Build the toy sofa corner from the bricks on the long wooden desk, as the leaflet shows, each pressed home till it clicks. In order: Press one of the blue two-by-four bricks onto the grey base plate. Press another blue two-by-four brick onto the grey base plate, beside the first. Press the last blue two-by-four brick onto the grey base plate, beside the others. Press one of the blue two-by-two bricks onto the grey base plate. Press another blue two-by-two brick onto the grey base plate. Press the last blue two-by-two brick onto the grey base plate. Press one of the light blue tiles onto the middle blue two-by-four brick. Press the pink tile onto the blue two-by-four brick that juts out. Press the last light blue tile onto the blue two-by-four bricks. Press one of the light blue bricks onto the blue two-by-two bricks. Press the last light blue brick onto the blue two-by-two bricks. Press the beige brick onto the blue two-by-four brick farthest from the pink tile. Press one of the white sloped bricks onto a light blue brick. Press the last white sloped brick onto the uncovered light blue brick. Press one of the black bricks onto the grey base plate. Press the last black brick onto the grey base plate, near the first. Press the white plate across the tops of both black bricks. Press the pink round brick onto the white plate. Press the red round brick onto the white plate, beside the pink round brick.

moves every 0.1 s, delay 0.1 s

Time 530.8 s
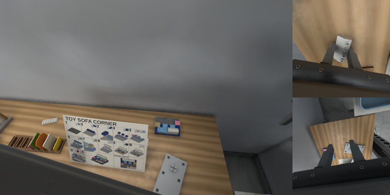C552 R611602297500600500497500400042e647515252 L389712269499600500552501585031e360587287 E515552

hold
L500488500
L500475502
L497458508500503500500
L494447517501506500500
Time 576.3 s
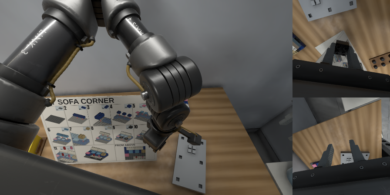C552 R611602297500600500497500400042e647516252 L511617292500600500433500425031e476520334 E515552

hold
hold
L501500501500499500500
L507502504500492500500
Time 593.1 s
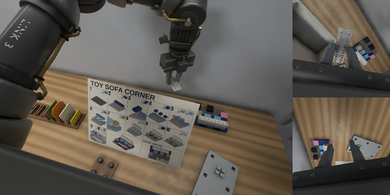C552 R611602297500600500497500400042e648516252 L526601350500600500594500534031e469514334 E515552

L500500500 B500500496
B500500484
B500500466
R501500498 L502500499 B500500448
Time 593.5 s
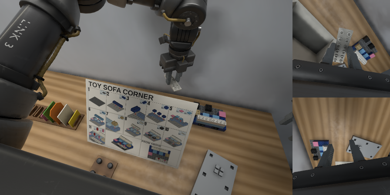C552 R611602297500600500497500400042e648516253 L527601350500600500594500534031e468514334 E515552

B500500437
L503499498500501501500 B500500430
R501500499 B500500431
B500500437
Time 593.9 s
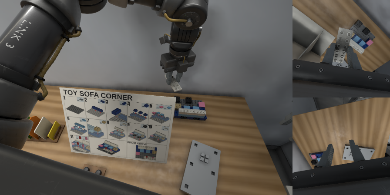C552 R611602297500600500497500400042e646516255 L527601350500600500594500534031e466514333 E515552

B500500448
B500500462
L498500501 B500500480
R498499501
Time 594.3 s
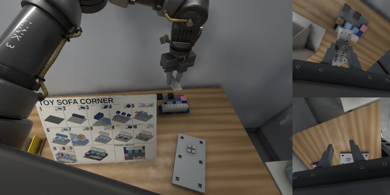C552 R611602297500600500497500400042e647516253 L527601350499600500594501534031e468514334 E515552

R497499502 L497500501500499499500
hold
L499500500
hold
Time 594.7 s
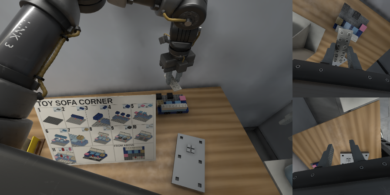C552 R611601297500600500497500400042e648516252 L527601350500600500594500534031e469514334 E515552

hold
hold
hold
L499507504500494500500
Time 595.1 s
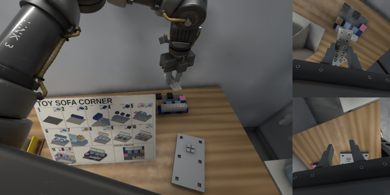C552 R611602297500600500497500400042e647516252 L526601350500600500594500534031e469514334 E515552

L499515509500486500500
L499526516500476500500
L499532521500469500500
L499537524500465500500
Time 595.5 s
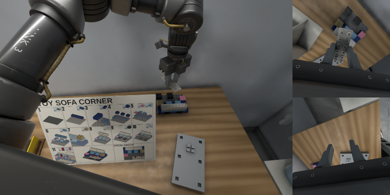C552 R611602297500600500497500400042e647516252 L526608354500600500583500555031e469519336 E515552

L499539525500464500500
L498540524501464500500
L499539523501464500500
L499540523501464500500
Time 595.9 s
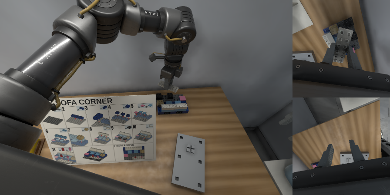C552 R611602297500600500497500400042e647516252 L525624364500600500546500589031e473534339 E515552

L499540523500466500500
L499540520500470500500
L499537517501476500500
L500531510501485500500
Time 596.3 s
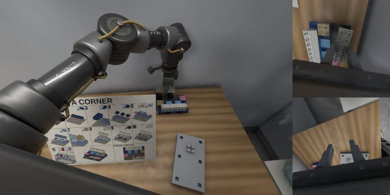C552 R611602297500600500497500400042e648516252 L525640372500600499503501600031e479549337 E515552

L500523505501493499500
L500512501
hold
hold
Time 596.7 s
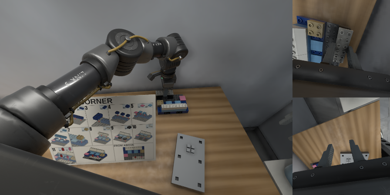C552 R611602297500600500497500400042e647516252 L525648375500600500493500600031e482558335 E515552

hold
L500503500500500501500
L500506500
L501507499
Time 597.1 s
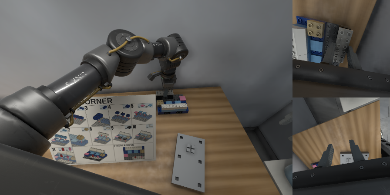C552 R611602297500600500497500400042e648516252 L525649375500600500493500600031e482558335 E515552

L500504500
L500503500
L499504500
L500505500
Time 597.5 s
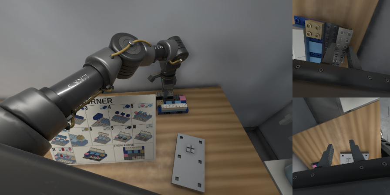C552 R611602297500600500497500400042e648516252 L525651374500600500493500600031e484560334 E515552

L500505500
L500507500
L500508500
L500510500
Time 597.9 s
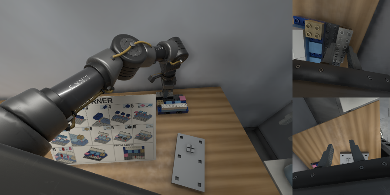C552 R611602298500600500497500400042e648516252 L525652375500600500493500600031e485561334 E515552

L500512500
hold
hold
hold
L500504500
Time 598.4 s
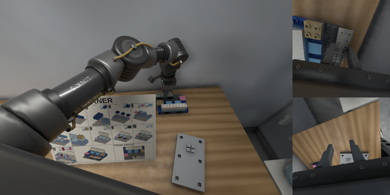C552 R611602298500600500497500400042e648516253 L525652375500600500493500600031e485562334 E515552

L500501500499500500511
L500500500
hold
hold
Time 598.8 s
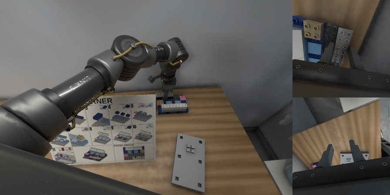C552 R611602297500600500497500400042e647516252 L525652374500600500493500600042e485561333 E515552

L500497499
L500489499
L500479497500502500500
L503469485500508500500e481469512
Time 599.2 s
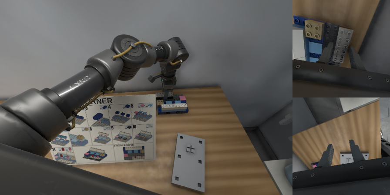C552 R611602297500600500497500400042e647516252 L525651374500600500493500600042e484560334 E515552

L506464471500514500500e478464513
L508464460500519500500e480465510
L510466456500521500500e487465505
L510468454500522500500e494463500
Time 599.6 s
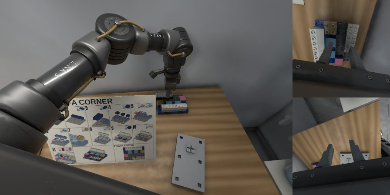C552 R611602297500600500497500400042e648516252 L528638365500600500509500600042e477548338 E515552

L509468454499522500500
L506471453499523500500
L504471452499524500500
L501473453499524500500e501469493
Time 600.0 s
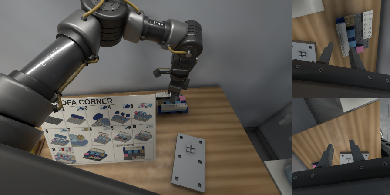C552 R611602297500600500497500400042e647516252 L531625346500600501539499592042e474534338 E515552

L497474452499525501500e501463490
L492475451499525501500e498466491
L487478451499525500500e496474493
L482480452499526500500
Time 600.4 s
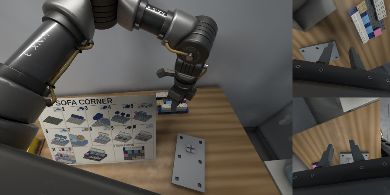C552 R611602297500600500497500400042e647516252 L530615328500600501568500574042e474521335 E515552

L477482454500526500500
L474484454499526501500
L473485455499525501500
L474487458499524501500
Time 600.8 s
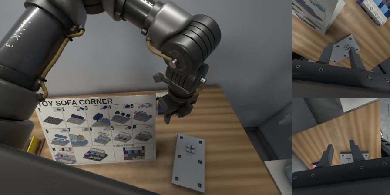C552 R611602297500600500497500400042e648516252 L522607309500600501589499546042e471513333 E515552

L476488462499521500500
L482491471499516500500
L487494479499511500500
L494497489499506501500e502493495
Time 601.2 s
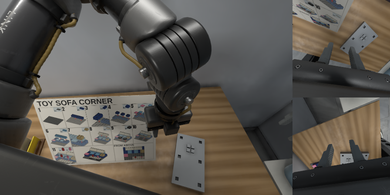C552 R611602297500600500497500400042e648516252 L513602294500600501598499519042e470508331 E515552

L498499496
hold
L500500500500500500500
hold
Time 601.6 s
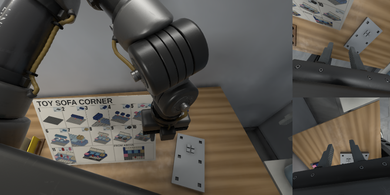C552 R611602297500600500497500400042e647516252 L511602291500600500599500513042e471506330 E515552

B500500503
B500500513
B500500529
R499500501 B500500545
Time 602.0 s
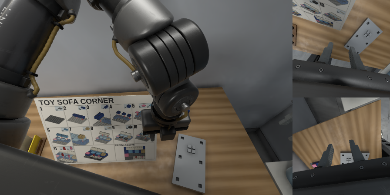C552 R611602297500600500497500400042e647516251 L511601291500600500599500513042e472506330 E515552

R497499502 B500500558
R497499502 L497500501 B500500567
L498500500 B500500573
B500500576
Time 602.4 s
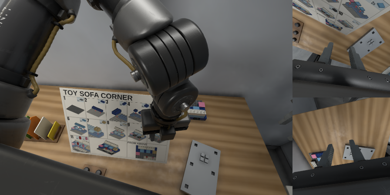C552 R610602298500600500497500400042e648516248 L511602291500600500599500513042e474506330 E515552

R500500500 B500500577
B500500573
B500500566
B500500556
